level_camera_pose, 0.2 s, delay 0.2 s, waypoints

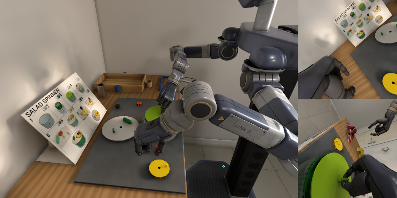R 56 486 701, -45 89 0, -13 -7 -99, 0, tips 17 38 124, 17 55 126, 6 45 63, -10 43 56, -22 42 51. L -7 402 366, -2 100 2, 97 3 -23, 18, tips 15 -24 124, 15 -70 125, 6 -43 74, -10 -40 66, -21 -39 59. Base. Camera 637, -1 51 86, 100 2 0
R514621425455589500487493401000t500500500i500500500m500500500r500500500l500500500 L498600341498600502597503477018t500500500i500500500m500500500r500500500l500500500 B500500500

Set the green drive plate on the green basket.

R514625425454589499487492401001t504519492i503480490r500499500l501498502 L498600341498600502597503477019i499500500m500500499 B500499500
